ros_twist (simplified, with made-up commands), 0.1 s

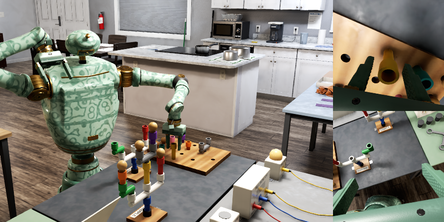R 291 -204 459, 60 14 -78, 23 -97 0, 110. L 444 307 67, 0 -1 -100, -86 -51 1, 50. Base. Camera 1771 -721 781, -77 57 -30, 59 81 1

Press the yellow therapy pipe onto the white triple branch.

right_twist: {linear: {x: 0.000, y: 0.000, z: 0.000}, angular: {x: 0.00, y: 0.00, z: 0.00}}
right_gripper: {position: 0.110}
left_twist: {linear: {x: 0.003, y: -0.003, z: 0.001}, angular: {x: 0.00, y: 0.00, z: 0.00}}
left_gripper: {position: 0.050}
cmd_vel: {linear: {x: 0.000, y: 0.000}, angular: {z: 0.00}}
